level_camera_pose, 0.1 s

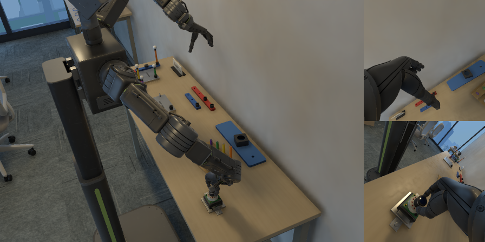R 25 1006 919, -2 100 0, -52 -1 85, 14, tips 12 21 104, 12 57 106, 5 38 58, -8 35 52, -18 34 47. L 23 598 1348, 0 100 0, -91 0 -42, 81, tips 13 10 103, 18 -89 104, 3 -90 105, -11 -90 102, -24 -88 86. Base. Camera 1079, -6 58 81, 100 9 0
R506752480498600500448499585014t500500500i500500500m500500500r500500500l500500500 L506649587500600500409500458081t500500500i500500500m500500500r500500500l500500500 B500500500

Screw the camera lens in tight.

R506752480498600500448499585019t494497500i506502500
